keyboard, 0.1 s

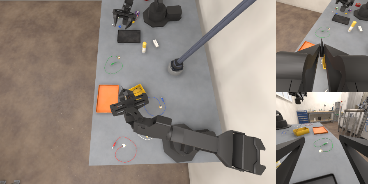R -98 703 670, -23 6 -97, -97 -4 23, 66. L -51 579 192, -31 59 75, 93 2 36, 6. Camera 847, 2 95 31, 100 -2 0

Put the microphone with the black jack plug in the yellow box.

L> a1 f9 s1 x4
